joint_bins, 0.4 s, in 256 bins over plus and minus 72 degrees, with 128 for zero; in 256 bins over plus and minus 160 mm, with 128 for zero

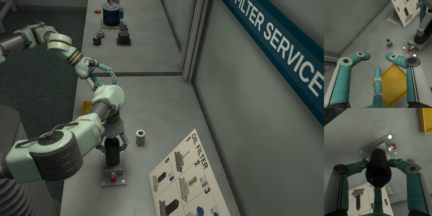R joints 103 8 -108 82 -101 91 -169, 523 9 152, -1 0 -100, 85 52 -1, 51, tips 0 -33 146, 30 17 147, -29 17 147. L joints 72 63 -60 133 -146 84 -66, 524 230 255, 71 -29 -64, -37 -93 0, 41, tips 0 29 146, 25 -15 146, -25 -15 146. Torso joints 350. Base. Camera 521 -607 931, 20 70 -68, 98 -19 10

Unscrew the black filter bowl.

127 128 130 128 126 130 169 106 128 116 131 143 136 132 113 136 132 128 128 128 128 128 128 128 75 128 128 128 128 128 128 128 128 128 128 128 128 128
